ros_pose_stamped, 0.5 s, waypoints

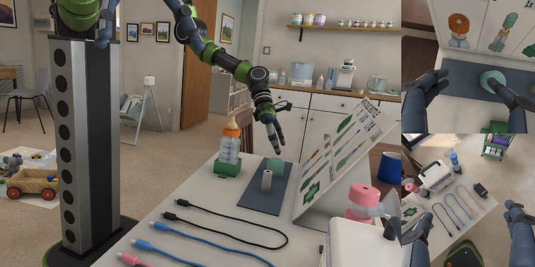R 548 -492 380, 43 -25 -87, -50 -87 0, 126, tips 0 -75 146, 12 74 147, -12 74 147. L 644 88 80, 44 7 -89, 15 -99 0, 70, tips 0 44 145, 12 -43 146, -12 -42 146. Camera 805 -854 369, -41 87 -28, 89 45 7
right_pose: {position: {x: 0.5483, y: -0.4921, z: 0.3799}, orientation: {x: 0.934, y: -0.249, z: 0.248, w: 0.068}}
right_gripper: {position: 0.1261}
right_thumb: {thumb_x: 0.0000, thumb_y: -0.0749, thumb_z: 0.1456}
right_index: {index_x: 0.0115, index_y: 0.0737, index_z: 0.1467}
right_middle: {middle_x: -0.0115, middle_y: 0.0737, middle_z: 0.1467}
left_pose: {position: {x: 0.6437, y: 0.0876, z: 0.0805}, orientation: {x: -0.970, y: -0.073, z: -0.230, w: 0.019}}
left_gripper: {position: 0.0696}
left_thumb: {thumb_x: 0.0000, thumb_y: 0.0440, thumb_z: 0.1452}
left_index: {index_x: 0.0115, index_y: -0.0429, index_z: 0.1464}
left_middle: {middle_x: -0.0115, middle_y: -0.0425, middle_z: 0.1462}

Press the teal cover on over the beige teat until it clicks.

right_pose: {position: {x: 0.5497, y: -0.4928, z: 0.3790}, orientation: {x: 0.934, y: -0.249, z: 0.248, w: 0.068}}
right_index: {index_x: 0.0115, index_y: 0.0736, index_z: 0.1468}
right_middle: {middle_x: -0.0115, middle_y: 0.0736, middle_z: 0.1468}
left_pose: {position: {x: 0.6522, y: 0.0248, z: 0.0847}, orientation: {x: -0.972, y: 0.027, z: -0.234, w: -0.010}}
left_gripper: {position: 0.0702}
left_thumb: {thumb_x: 0.0000, thumb_y: 0.0447, thumb_z: 0.1451}
left_index: {index_x: 0.0115, index_y: -0.0432, index_z: 0.1464}
left_middle: {middle_x: -0.0115, middle_y: -0.0428, middle_z: 0.1462}
